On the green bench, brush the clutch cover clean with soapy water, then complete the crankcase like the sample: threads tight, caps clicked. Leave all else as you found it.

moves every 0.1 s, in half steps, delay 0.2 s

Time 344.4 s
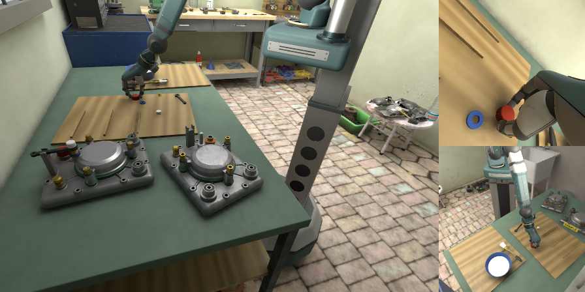C536 R418608479499600508400500491013t515528624i515567625m506544573e496482480

R500468500t501515496m500500497
R502472501m500500497
R500482500
R500492500m500500497
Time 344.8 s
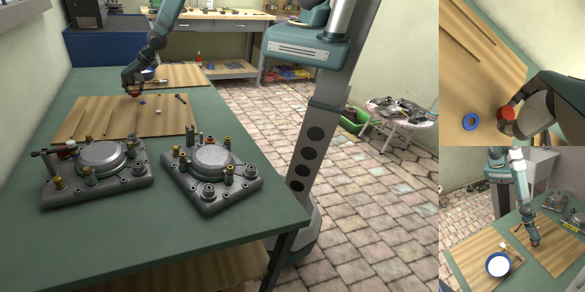C536 R418604479499600508400500491012t515529624i516567625m507544569e497479480

hold
Rm500500497
R500498500
R500484500
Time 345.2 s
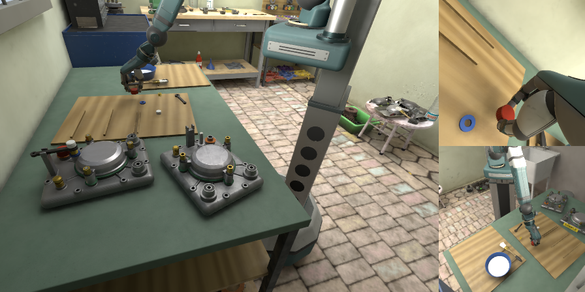C536 R418601479499600508400500491012t515528624i516567625m507544566e498477480

R500464500m500501498
R502434501
R503412499
R512404483500496500500
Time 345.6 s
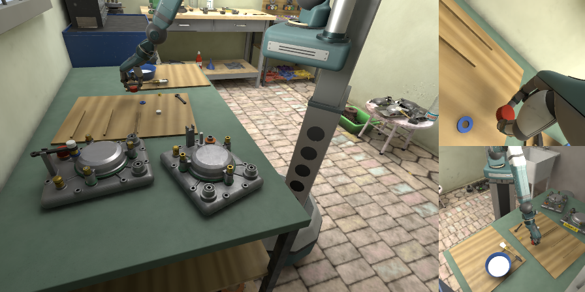C536 R418598479499600508400500491012t515528624i516567625m507544564e499474480

R524416462500492500500
R540448436500488500500
R553480417500484500500
R558498408501482498500
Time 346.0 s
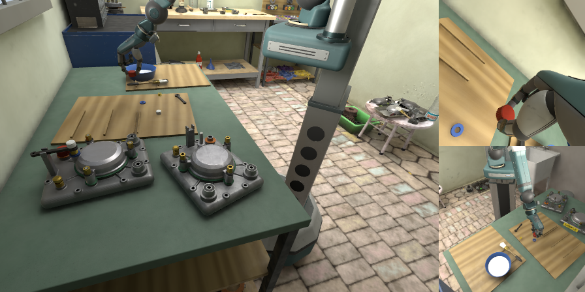C536 R421580475498600508401499488013t515528624i516567625m507545562e507460479

R559500407501482498500
R562502403500480500500
R561500403500480500500
R561500403500480500500
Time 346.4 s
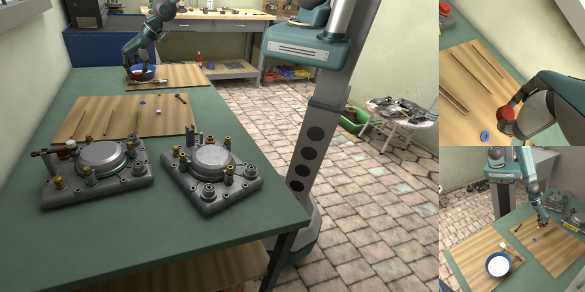C536 R432578458498600508403500476013t515528624i516567625m507545562e512454471

R561500403499478497500
R566500405501478498500
R570500411500478500500
R579500418498478499500
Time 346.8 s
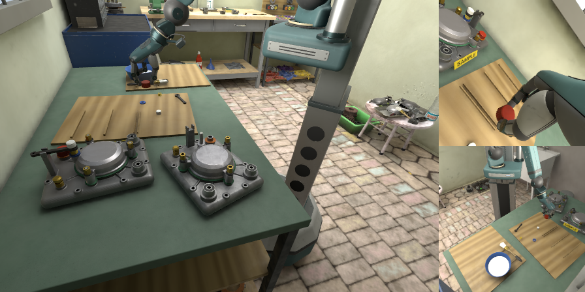C536 R444578439496600508408500462013t515528624i516567625m507545562e517451462

R587500425498480499500
R593500431498480499500
R595500436500478500500
R596500439501478498500
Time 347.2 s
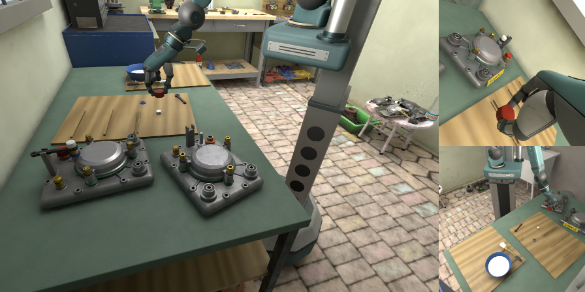C536 R460578422495600507415500448013t515528624i516567625m507545562e523447454

R598500440501476498500t502515496
R598502440500476500500
R596504441498476499500
R585518448498478499500
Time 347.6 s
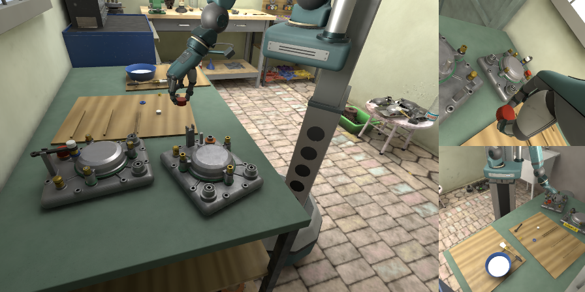C536 R479578410494600507424500435013t515528624i516567625m507545562e530444447

R571536457501482498500
R547556470501488498500
R526564482
R512558491498498499500
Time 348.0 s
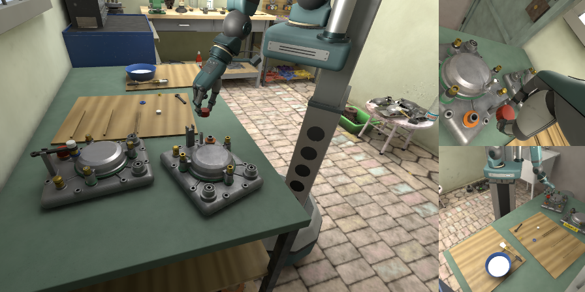C536 R496581400493600506435500424013t516528624i516567625m507545562e535445440

R505542498
R503522499
R502508501
R500500500
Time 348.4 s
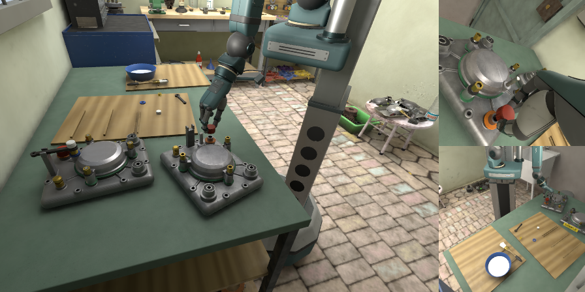C536 R499593398494600505437500422013t516528624i516567625m507545562e531454433

hold
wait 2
R500508500500498500500
R502514501
R502516501
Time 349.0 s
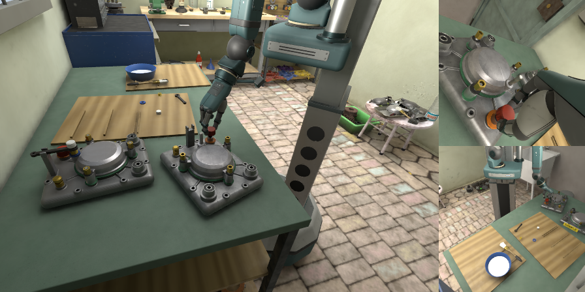C536 R499594397494600505437500422013t516528624i516567625m507545562e530455432

R499512502500500500500
R499510502
R502508501
R502506501
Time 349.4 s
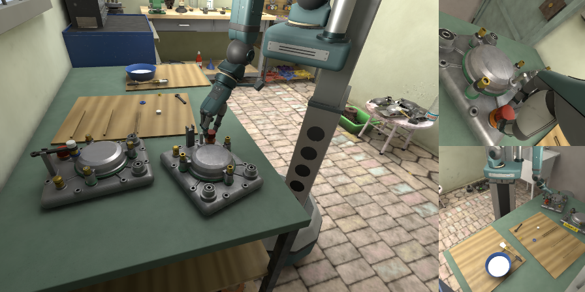C536 R499597397493600505437500422013t516528624i516567625m507545562e529457431

R500502500
hold
hold
hold
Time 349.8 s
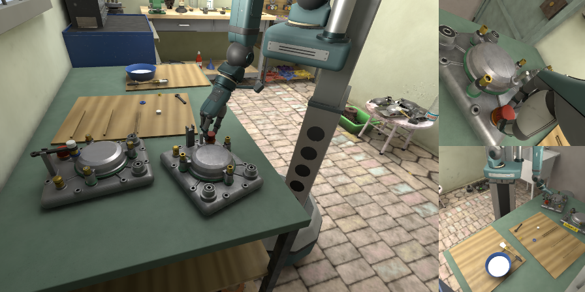C536 R499598398493600505437500422013t516529624i516567625m507545562e528458430

hold
R500500500
R500502500
hold
R500502500
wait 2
Rt501507498i501492498
Rt500501500i500499500
Rt500498500i500502500
Rt500496500i500504500
Rt500493500i500507500m500499503
Rt500493500i500506500m500499506
Rt500496500i500503500
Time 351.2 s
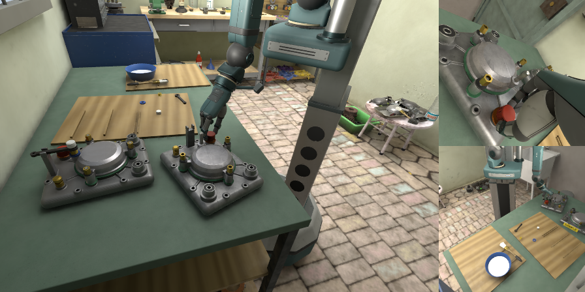C536 R499599398493600505437500422018t515525624i515570625m507545562e528459430

Rm500500506
R500494500i500499500m500500506
R500486500
R499476502m500500503
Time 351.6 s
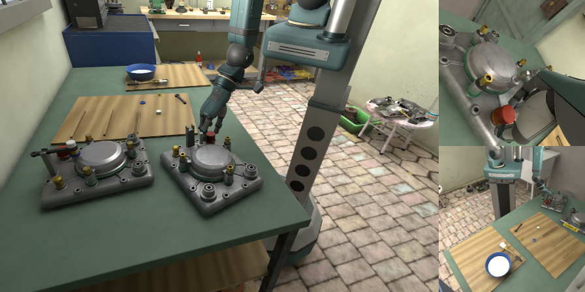C536 R499598398493600505437500422024t515520624i515575625m507544570e528459430

R496464505500502500500
R493464508
R490470509500502500500
R491484507500502500500
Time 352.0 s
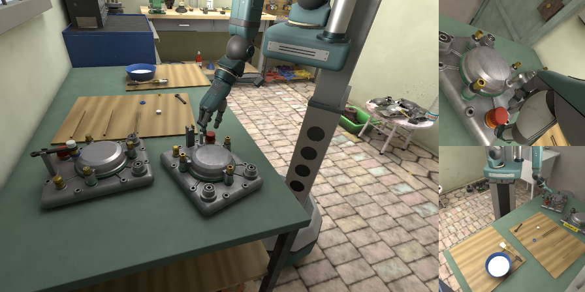C536 R499593398493600505437500422024t515520624i515574625m507544574e530455432

R495492502
hold
hold
hold
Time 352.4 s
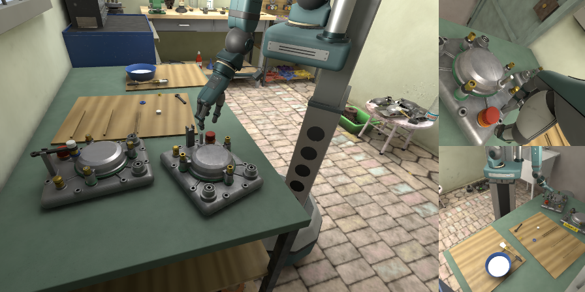C536 R497590399493600505436500423024t515520624i515574625m507544574e531451435

Rt504502501i500504500m500500502
Rt529516498i501522499m499499515
Rt548537485i504544492m497528546
Rt547556468i507554480m497581544
Rt520564456i509546474m499602514
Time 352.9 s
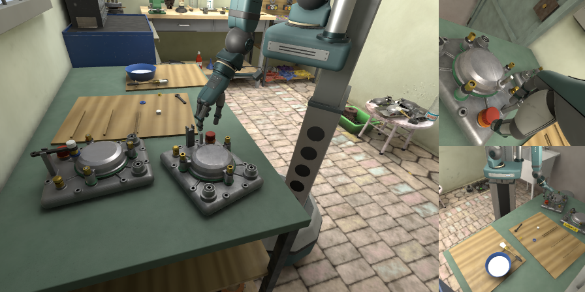C536 R497590399493600505436500423023t533527625i516587625m506542584e531451435

Rt492553460i508526481m501578486
R497502501t484531477i505511490
Rt489512492i502501498m500508494
Rt497497505i501492507m500481511
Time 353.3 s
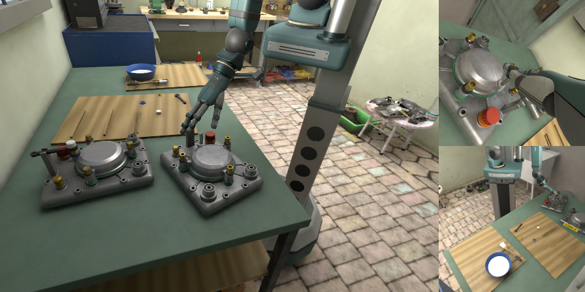C536 R497590399493600505436500423030t564597578i525640600m504644611e531451435

Rt494488514i502481516m500424514
Rt486481517i502476517m501397477
Rt478480516i502482512m501420442
Rt482487508
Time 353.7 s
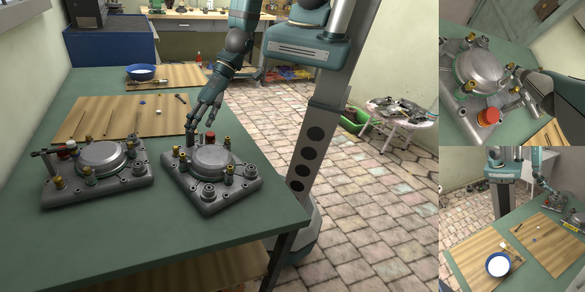C536 R497590399493600505436500423003t554596584i528629611m504597626e531451435

Rt489493503i500493504
Rt496498498i500494503m500501492
Rt500498500
R500490500t500498500
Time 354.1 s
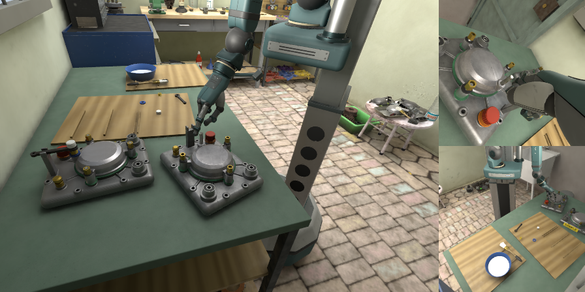C536 R497590399493600505436500423000t533580595i529613620m505539566e531451435

R501474503
R508458518502506494500
R522448544505514487500
R532460565505520481500
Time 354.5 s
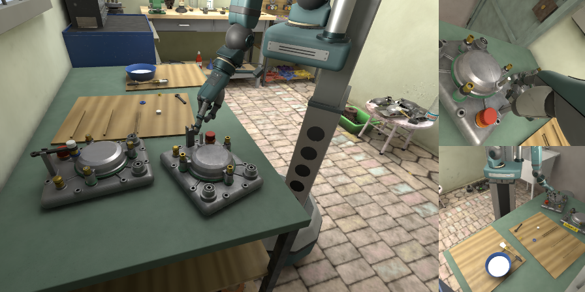C536 R497586399493600506436500423000t533578595i529610621m505540564e532449436

R537490575506524479500
R530522564507522481500
R519546543505514487500
R507558522503508492500
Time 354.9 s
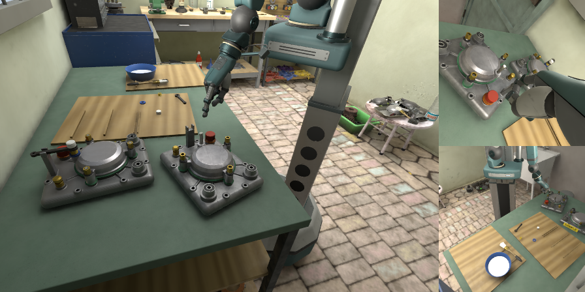C536 R505581412507599509426511434000t533578595i529610621m505540564e538441444

R503560510
R501554503
R500546500
R500532500
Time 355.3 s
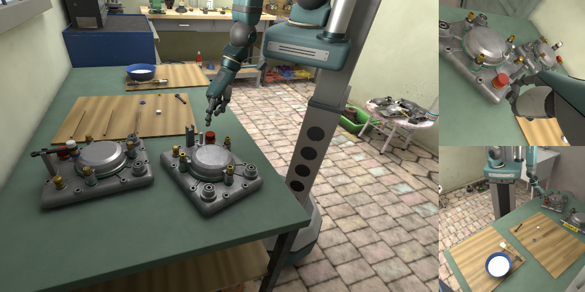C536 R507593416513599510423516438000t533578595i529610621m505540564e531448441

R499516502
hold
hold
hold
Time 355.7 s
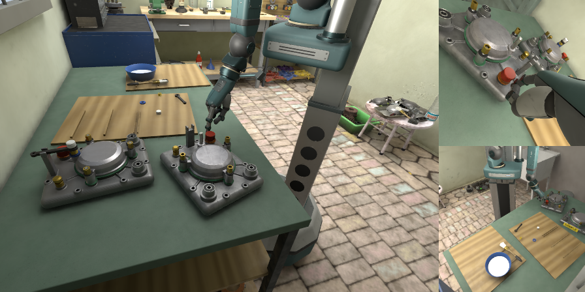C536 R507598417513599510423516438000t533578595i529610621m505540564e526454437

R513498492500494500500
R525498484500490500500
R527500478499490502500
R521500476500490500500
R513500471500492500500
